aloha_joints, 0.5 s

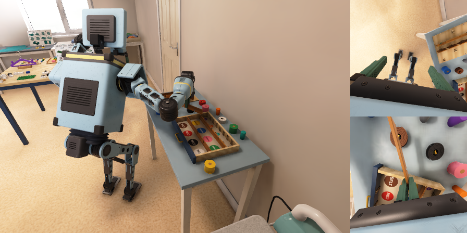R joints -41 53 86 128 88 -104 -65, 209 -560 104, 0 0 -100, 92 -40 0, 4. L joints 152 17 -81 106 122 -98 94, 366 16 304, 0 0 -100, 0 -100 0, 110. Torso joints 326. Base. Camera -846 -826 720, 80 27 -54, 31 -95 -2
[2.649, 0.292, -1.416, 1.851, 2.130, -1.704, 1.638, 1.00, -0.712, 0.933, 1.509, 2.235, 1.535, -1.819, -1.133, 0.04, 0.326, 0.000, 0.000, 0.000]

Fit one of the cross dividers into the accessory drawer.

[2.656, 0.291, -1.411, 1.846, 2.135, -1.710, 1.637, 1.00, -0.813, 0.803, 1.597, 2.095, 1.535, -1.778, -2.049, 0.00, 0.323, 0.000, 0.000, 0.000]
